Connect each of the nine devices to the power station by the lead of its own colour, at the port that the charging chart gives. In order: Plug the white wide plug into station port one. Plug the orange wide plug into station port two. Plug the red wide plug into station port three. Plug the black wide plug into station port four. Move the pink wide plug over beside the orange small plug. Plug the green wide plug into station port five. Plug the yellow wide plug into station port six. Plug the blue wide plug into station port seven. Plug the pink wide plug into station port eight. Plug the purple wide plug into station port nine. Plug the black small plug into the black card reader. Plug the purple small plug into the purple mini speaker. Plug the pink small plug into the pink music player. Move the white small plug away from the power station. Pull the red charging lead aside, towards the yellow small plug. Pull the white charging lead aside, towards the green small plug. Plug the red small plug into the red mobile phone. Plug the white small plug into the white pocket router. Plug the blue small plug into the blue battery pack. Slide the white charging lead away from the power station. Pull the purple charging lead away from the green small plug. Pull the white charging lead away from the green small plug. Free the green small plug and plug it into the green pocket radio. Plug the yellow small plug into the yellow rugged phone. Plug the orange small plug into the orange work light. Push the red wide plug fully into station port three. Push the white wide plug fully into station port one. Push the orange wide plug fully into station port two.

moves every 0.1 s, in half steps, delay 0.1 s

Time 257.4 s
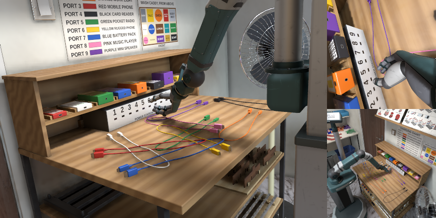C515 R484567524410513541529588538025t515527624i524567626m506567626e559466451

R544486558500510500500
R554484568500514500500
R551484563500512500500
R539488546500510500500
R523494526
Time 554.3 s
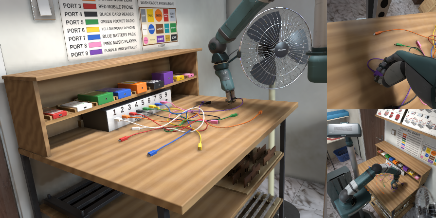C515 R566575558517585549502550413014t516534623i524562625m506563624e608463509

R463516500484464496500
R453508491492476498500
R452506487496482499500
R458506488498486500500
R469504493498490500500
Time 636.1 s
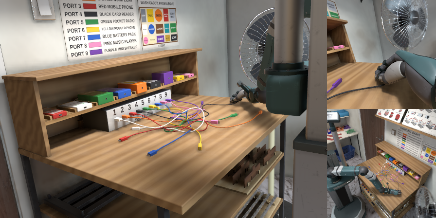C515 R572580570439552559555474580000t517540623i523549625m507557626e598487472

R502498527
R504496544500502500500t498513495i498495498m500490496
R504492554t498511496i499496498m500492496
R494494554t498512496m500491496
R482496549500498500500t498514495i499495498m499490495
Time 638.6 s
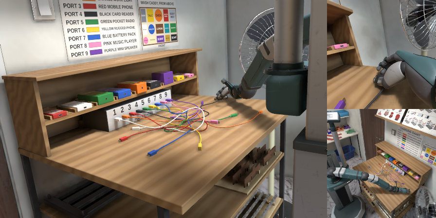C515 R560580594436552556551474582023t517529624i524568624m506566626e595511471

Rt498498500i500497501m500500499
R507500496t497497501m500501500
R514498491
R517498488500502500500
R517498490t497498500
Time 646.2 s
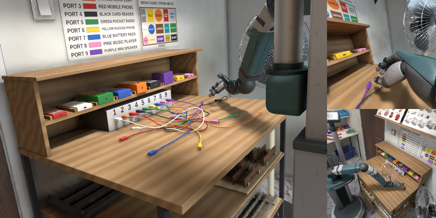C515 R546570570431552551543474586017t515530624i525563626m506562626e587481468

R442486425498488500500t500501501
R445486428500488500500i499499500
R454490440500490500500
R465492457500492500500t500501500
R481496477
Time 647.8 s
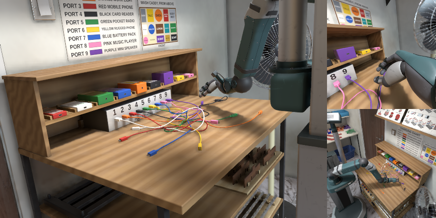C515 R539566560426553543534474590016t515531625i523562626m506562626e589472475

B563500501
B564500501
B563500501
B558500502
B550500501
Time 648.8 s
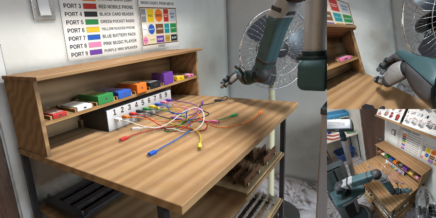C515 R567566597426553542533474591016t515531625i523562626m506562626e616472510

hold
hold
hold
hold
R506506483
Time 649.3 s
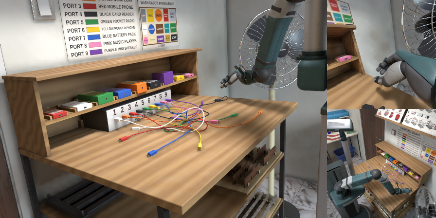C515 R567566597426553542533474591016t515531625i523562626m506562626e616472510

R513512464
R518520442500498500500
R521524429
R519522435
R513516452
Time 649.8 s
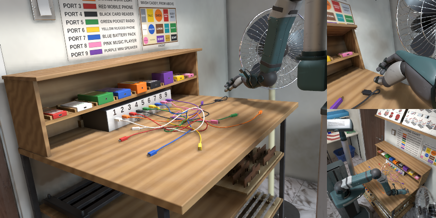C515 R571571584426553541532474591016t515531625i523562626m506562626e616470509

R506510475
R500504490
hold
hold
hold
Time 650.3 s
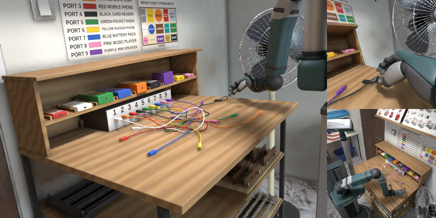C515 R573572579426553541532474591016t515531625i523562626m506562626e615470509

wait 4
R490500508495500503500
R478502515489500504500
R464504524482500506500
R454506530478500507500
R456514529480500506500
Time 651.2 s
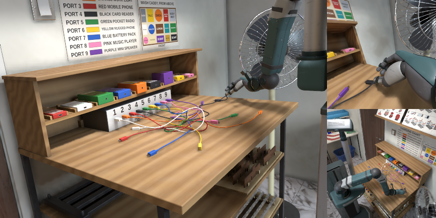C515 R567573583424553536533484593016t515531625i523562626m506562626e613471508

R468524521486500505500
R483528510493500503500
R495526505
R500518500
R500510500500500500500
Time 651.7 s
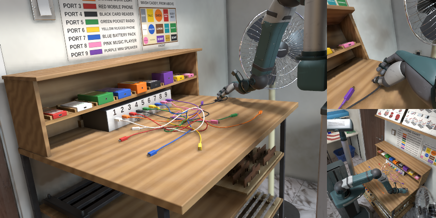C515 R561579587422554532533493594016t515531625i523562626m506562626e611476509

R500506498
R501504496
R499504494502498499500t498499500
R496504491507496497500
R496504489509496496500t497498500
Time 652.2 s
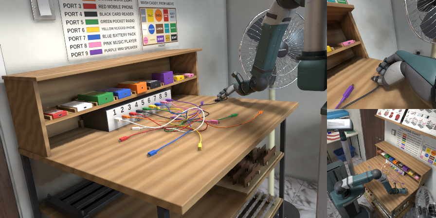C515 R560580586422554532532491594015t517532624i523562626m506562626e611477509

R496504489511496496500
R498502491511496496500t497499500
R499502494509498498500t499500500i500494500m500494500
R499502494507498497500t501500500
R497502493507498497500i500494499m500494499
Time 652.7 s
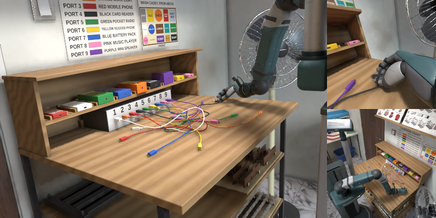C515 R560580584423554534529482594014t514531624i524560626m507560626e610479509

R497504493509498498500i500493499m500493499
R497504493509498498500m500493499
R497504493507498497500
R497504493507498497500i500496500m499492499
Ri500496500m499497499
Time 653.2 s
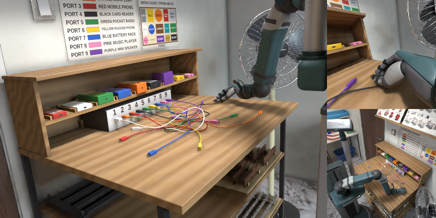C515 R559580583423553536527476593008t516531624i524552625m507555627e609480509

Rt500502500i500500499m499496498
Rt500509498i499498498m499494496
Rt501515496i498497498m499490495
Rt501518494i498494498m498488494
Rt501515495m498488494
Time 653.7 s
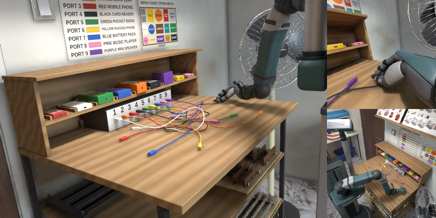C515 R559580582423552537526473593001t516535624i523549624m507554626e609481509

R500500498t501515495i499493497m498486493
R500478498t500512496m499487494
R500456498m499485493
R500460500t498510496i499498499m500488494
R500484500t499509497i499499500m502492496
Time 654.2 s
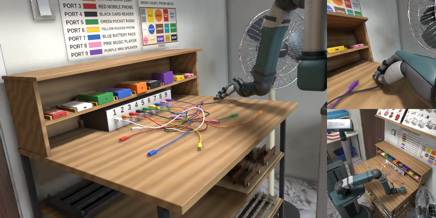C515 R559575582423553536526474593000t517537623i523546623m503551626e610475508

Rt499506498i499500500m503494497
Rt499509497i499498499
Rt499511497i499497499m499491496
Rt499512496i499497499
R491494494492502506500t499514496i499496499m499490495
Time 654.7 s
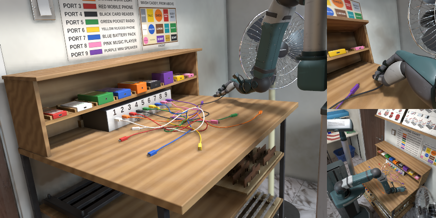C515 R559574582423553536526474593000t518536624i522547624m506552626e610475508

R480486487482502516500t499514495i499495498m499489494
R466476480468506530500
R455470473458510539500t499515495
R448466467453512542500
R445466463449514542500
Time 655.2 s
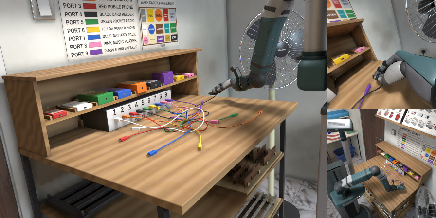C515 R552569578415543530533499595000t518537624i523547624m505551626e607469504

R445464463449516542500
R446464461448518539500
R444464458446520537500t499517493i498493497m500488494
R442462458447520533500t499519492m500487493
R451468464457518527500t500521491i497491496m501486493
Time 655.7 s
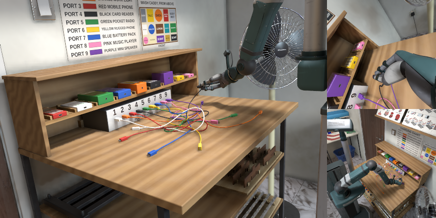C515 R536559567407522529536558573000t518538624i523547624m503551626e602456493

R463476473467516519500
R479486485479510511500t499515494i497493497m502489494
Rt498513495i498494497m501490494
R497498497t498514495
hold
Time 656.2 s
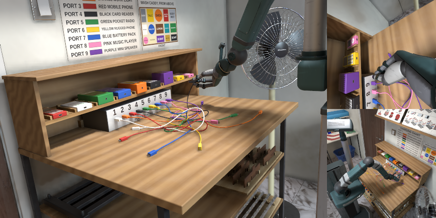C515 R530554563407517534534576555000t519537624i523547625m506551626e601452489

hold
hold
B498500500
B489500500
B474500500
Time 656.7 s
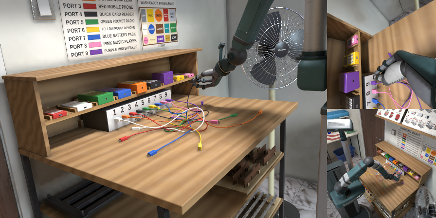C515 R529554562407517533534576556000t519538624i524548624m504550626e600452488

B459500500
B448500499
B441500499
R502500500 B440500499
B444500499
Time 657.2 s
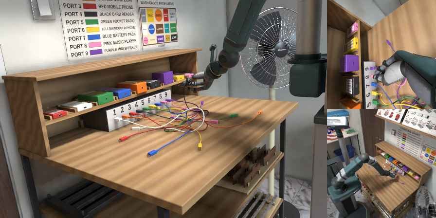C515 R515554543407517534534576556000t519538624i524548624m504550626e584452467

B453500499
B465500500
B480500500
hold
hold
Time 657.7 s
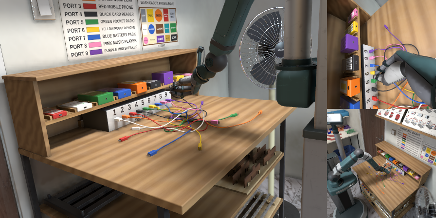C515 R503554528407517534534576556000t519538624i524548624m504550626e574452455

hold
hold
hold
hold
hold
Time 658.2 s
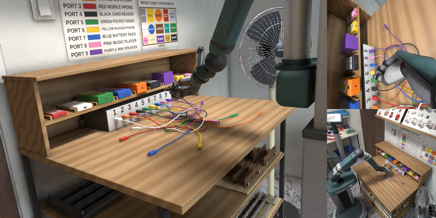C515 R504554528407517534534576556000t519538624i524548624m504550626e574452455

hold
R497496520503500497500
R496490544505498495500t498513496i498494498m502491496
R494486570508498492500t498512496
R491484584511498490500
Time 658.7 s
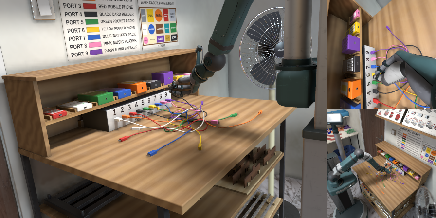C515 R503553534408518534536574558000t519537624i524548625m505551627e575455457

R485490583509498490500t498514495m499489494
R479496571506498491500t498516494i498493497m498488494
R480504549t498518493m498487493
R483508527t498519493i497492497
R491506510500500500500
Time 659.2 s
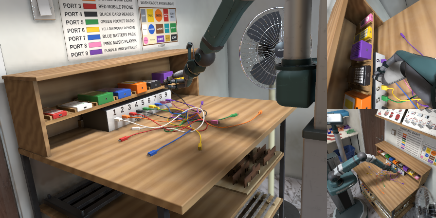C515 R498552552408523533539568562000t519537624i524547624m505550627e574464463

R497502503t497513496i498495498m501490495
hold
Rm500490495
hold
hold
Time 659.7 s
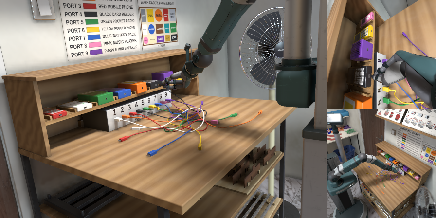C515 R497553552408523533539568562000t519535625i523544624m509551627e574465463

hold
hold
hold
R493500504497504505500
R486500509493508511500
R488500507
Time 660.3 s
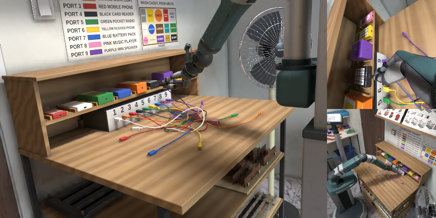C515 R496552553408521534538570561000t519535625i523544624m508551627e573466463

hold
hold
hold
R500502502
R497504503
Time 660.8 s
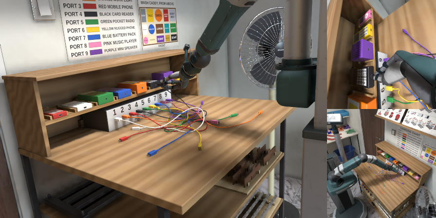C515 R495553554408519535538571559000t519535625i523544624m508551627e573467463

R495504503
R495504503
R495502505
R495500505
R495500505t497516494i499497498
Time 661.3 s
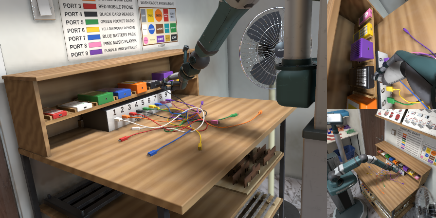C515 R494553555408519535538571559000t519535625i523544624m508551627e572469464

Rt498518494i498496498m497488494
Rt498520493i498496498
Rm497487493
R498500501m498488494
R507500496t498518494i500498499m498489494
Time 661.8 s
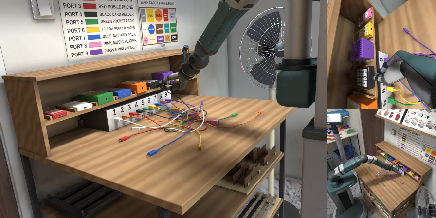C515 R494553555408519535538571559000t519535625i522543623m507550627e572469464

R517500488t498516495i500499500m498490495
R535500482502502499500t497514495i501501500m497491495
R552502481507500497500t497511497i501502501m499492496
R568510491514498493500i500500501
R579516504522496487500t497511497
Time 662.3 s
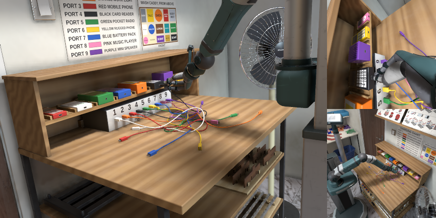C515 R502554552409519536539569561000t519534625i523544624m507550627e576463464

R587522514528494484500
R589524517531494483500
R589524517529496480500
R590524517530498478500t497512496i499498500
R590524517530498478500t497513496m498491495
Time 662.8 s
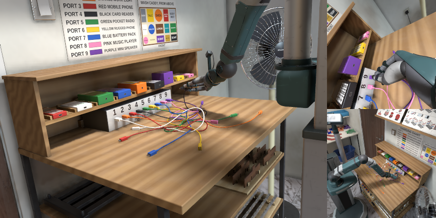C515 R524560555411525537545544578000t519535625i523545623m507551627e584464469

R590524517530500476500t497511496
R587524522531500474500t497512496
R586526526531500472500t498513496
R583526530532502470500
R583526530530502468500m500491495
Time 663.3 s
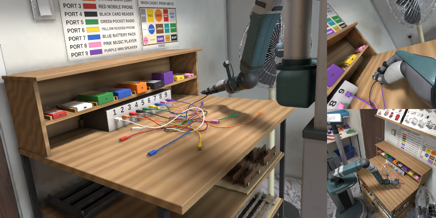C515 R547567561417534545551510586000t519535625i523545624m506550627e593471476

R585526532530504468500
R583526534531504466500
R569528541526504469500
R550528549521504472500
R521528558515502481500
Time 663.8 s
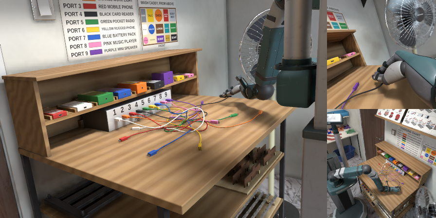C515 R567574571430544557550474582000t520535625i523545624m508551627e601483482

R496526561511500488500
R476520552506498493500
R467514537501496496500
R469506526500496500500
R476504517
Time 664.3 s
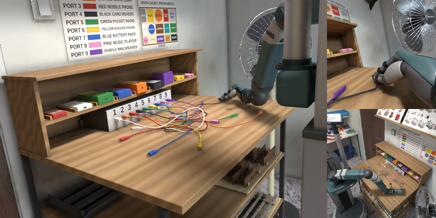C515 R563580584433546558546464581000t520535625i523545624m508551627e600496483

Rt497511496i500498499
Rt496509497m498492496
Ri500499500
hold
hold
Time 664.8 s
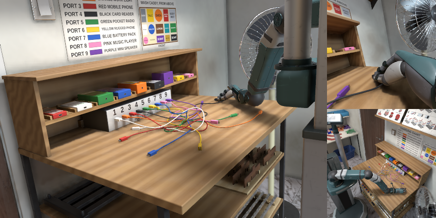C515 R561580585432545558545464581000t519535625i523545624m507551627e599497483

Rt496505498i501504501m499498497
Rt496498499i501513502m500508498
Rt496493499i501519501m501514498
R500500500500500500500t497492500i500514501m500513499
Rt498493500i500511500m499510500
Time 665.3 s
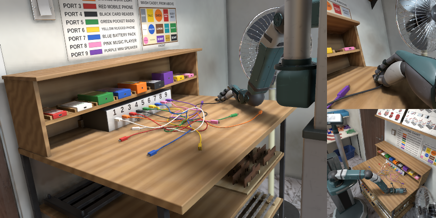C515 R561580585432545558545464581013t516532624i524558625m508560625e599497483

Rt499497500m499504500
R500500500
Rt499497500i500503500m500501500
R505492497t499496501
R512482493498502500500i500501500
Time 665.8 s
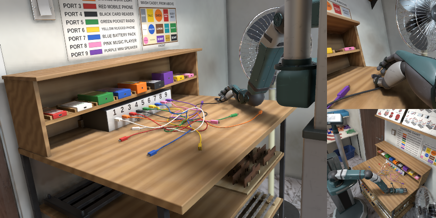C515 R561580585432545558545464581024t516528624i524567625m507567625e599496483

R529470480492504500500
R542464469486506499500t500501500
R545468467484506498500
R537478472486506499500
R520490484490504500500
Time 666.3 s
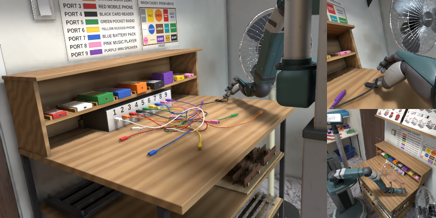C515 R570573579435551556549471583027t515525625i524567625m507568625e603480482

R508496494
hold
hold
hold
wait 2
R490500506495500503500t500506500i500495500m500495500
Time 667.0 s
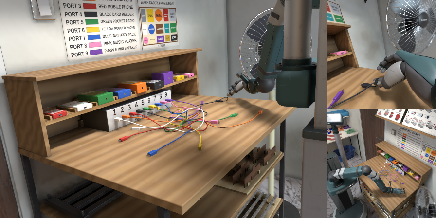C515 R572572578435553555549474583027t515526625i524567625m507568625e604478482

R481500512490500506500
R467502519483500510500t500502500i499500500m500499500
R460506523481500512500t500506498i499497499m500497499
R462518522483500510500t500501500i500499500m500499500
R472526516486500507500
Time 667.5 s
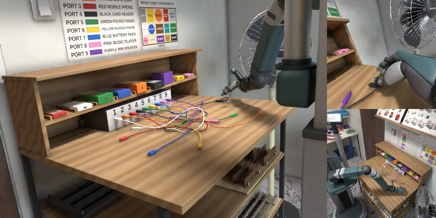C515 R564573582431554549551488585016t515532624i523563625m507563625e601479481

R486528509
R495524503
R500516500
R500510500
R500506498
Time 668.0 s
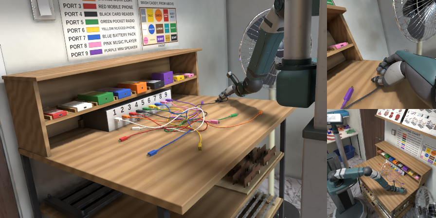C515 R561579583430555546551493586015t516532625i524562625m507563625e599486482

R499504498
R497504493502498499500t497498500
R496504491507496497500
R494504490509496496500
R494504490510496494500t496498500
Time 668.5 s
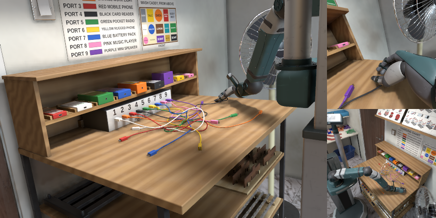C515 R560580582430554547549489586016t516531624i524562625m507563625e599486482

R496504491510496494500
R496502493507496496500t498499500i500495500m500495500
R497500495507498496500t501500500
R497500495507498496500i500495500m500495500
R497502493507498496500t501501500i500495500m500495500
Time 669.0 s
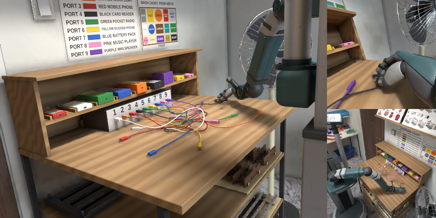C515 R559580580431554549546480587013t515530624i524558625m507558625e598487482

R496502493507498496500i500495500m500495500
R496502493507498497500i500495500m500494500
R497502493507498497500i500494500m500494499
Ri500494499m499498499
R499502498t500501500i500497499m499497499
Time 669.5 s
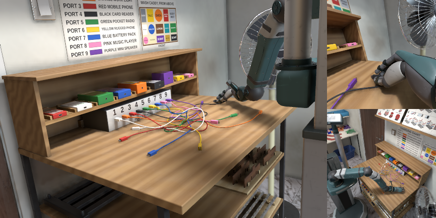C515 R559580579432553551544474586007t516531624i524552626m507554626e598488482

R498502500500500500500t500508498i498497498m499495497
Rt501515496i499498499m499491496
Rt502519494i498497498m499489495
Ri499497498m499489495
Rt501517494i499496498m499487494
